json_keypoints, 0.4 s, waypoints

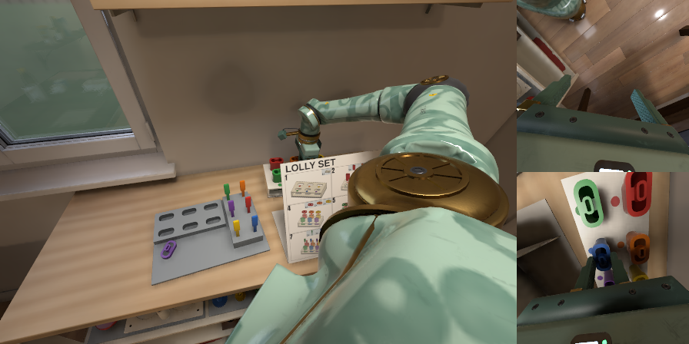R 305 -624 914, 1 0 -100, 68 -73 0, 28. L 323 430 799, 0 0 -100, 0 100 0, 110. Base. Head -54 43. Camera 102 -68 1416, 43 -60 -68, -81 -58 0
{"right": {"points": [304.2, -624.2, 1034.0, 288.6, -606.6, 913.9, 321.0, -641.4, 914.0]}, "left": {"points": [323.3, 430.1, 918.7, 323.1, 495.1, 798.7, 323.2, 365.1, 798.7]}, "base": [0.0, 0.0, 0.000], "head": [-0.946, 0.746]}

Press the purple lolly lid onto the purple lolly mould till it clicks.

{"right": {"points": [309.6, -618.2, 1059.7, 294.1, -600.6, 939.7, 326.5, -635.4, 939.8]}, "left": {"points": [323.3, 430.3, 918.5, 323.2, 495.3, 798.5, 323.3, 365.3, 798.5]}, "head": [-0.945, 0.746]}
